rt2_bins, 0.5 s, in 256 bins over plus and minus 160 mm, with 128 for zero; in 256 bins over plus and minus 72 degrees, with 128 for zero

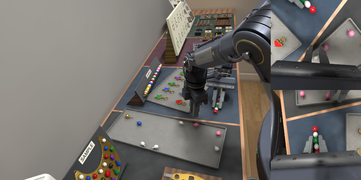R 350 -47 856, -3 57 -82, 100 4 0, 15. L 411 68 890, 4 -1 -100, -65 76 -3, 18. Base. Camera 205 719 1440, 49 -69 -53, -85 -50 -14

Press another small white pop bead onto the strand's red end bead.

0 128 128 128 128 128 128 255 157 156 126 132 126 76 214 128 128 128
